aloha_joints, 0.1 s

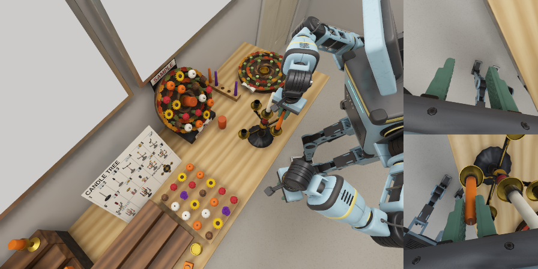R joints 144 -1 -94 69 -61 96 22, 475 67 345, -1 1 -100, 76 -65 -1, 14. L joints 127 57 -84 92 -83 105 -137, 519 361 270, 0 0 -100, 10 -99 0, 44. Torso joints 416. Base. Camera 750 533 1113, 8 -46 -88, -99 3 -11
[2.225, 0.988, -1.473, 1.605, -1.446, 1.836, -2.398, 0.40, 2.520, -0.023, -1.638, 1.208, -1.063, 1.670, 0.378, 0.13, 0.416, 0.000, 0.000, 0.000]

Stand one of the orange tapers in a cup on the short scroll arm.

[2.225, 0.988, -1.473, 1.605, -1.446, 1.836, -2.398, 0.40, 2.512, -0.020, -1.642, 1.217, -1.068, 1.662, 0.380, 0.00, 0.416, 0.000, 0.000, 0.000]
